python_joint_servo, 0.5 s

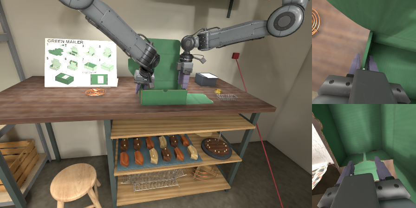R joints -3 9 -42 88 -24 -78 -23, 284 -30 90, 0 0 -100, 100 -1 0, 61. L joints -6 30 -63 89 33 -53 41, 296 200 46, 44 17 -88, 8 -99 -15, 25. Torso joints 713. Base. Camera -468 256 336, 89 -17 -43, -16 -98 6
right.servo_j([-0.053, 0.161, -0.733, 1.532, -0.419, -1.363, -0.407])
right.gripper.move(0.061)
left.servo_j([-0.100, 0.532, -1.093, 1.548, 0.584, -0.919, 0.720])
left.gripper.move(0.025)
torso.move(0.713)
base.move(0.000, 0.000, 0.000)

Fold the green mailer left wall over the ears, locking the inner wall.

right.servo_j([-0.054, 0.169, -0.744, 1.526, -0.413, -1.354, -0.404])
right.gripper.move(0.063)
left.servo_j([-0.083, 0.509, -1.168, 1.493, 0.732, -0.884, 0.677])
left.gripper.move(0.023)
